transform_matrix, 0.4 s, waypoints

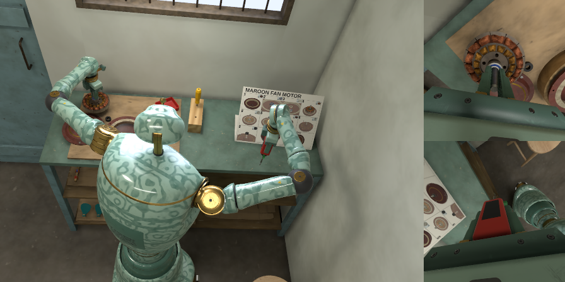R 480 -296 297, 0 0 -100, -96 -28 0, 42. L 413 626 113, 0 0 -100, -26 -97 0, 14. Base. Camera -551 -440 1547, 58 23 -79, 49 -86 11
right matrix: 0.282 -0.959 0.004 0.480 -0.959 -0.282 0.001 -0.296 0.001 -0.004 -1.000 0.297; gripper: 0.042
left matrix: 0.966 -0.259 0.003 0.413 -0.259 -0.966 -0.003 0.626 0.003 0.002 -1.000 0.113; gripper: 0.014
base: 0.000 0.000 0.000

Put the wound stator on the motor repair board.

right matrix: 0.281 -0.960 0.002 0.479 -0.960 -0.281 0.000 -0.298 0.001 -0.002 -1.000 0.297; gripper: 0.032
left matrix: 0.963 -0.269 0.001 0.412 -0.269 -0.963 0.007 0.624 -0.001 -0.007 -1.000 0.104; gripper: 0.000
base: 0.000 0.000 -0.001
